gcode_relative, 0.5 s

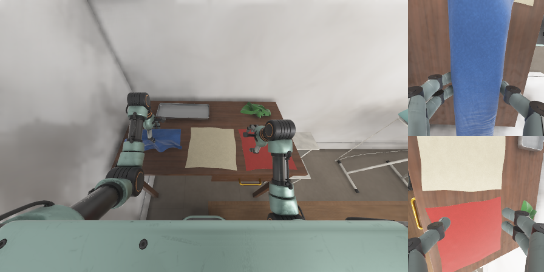R 502 -222 991, 42 5 -91, 91 0 42, 80, tips 0 -49 146, 12 48 147, -12 48 147. L 567 286 943, 0 0 -100, -100 0 0, 65, tips 0 42 145, 12 -40 147, -12 -39 147. Base. Head 0 55. Camera 127 24 1560, 57 -1 -82, 0 -100 2

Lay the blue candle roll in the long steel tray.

T1 G91 G1 X-0.2 Y-0.1 Z-0.2 A0.0 B0.0 C0.0 S79.8
T2 G91 G1 X0.0 Y0.0 Z0.0 A0.0 B0.0 C0.0 S50.0
M100 (base) 10.7 -4.8 0.0
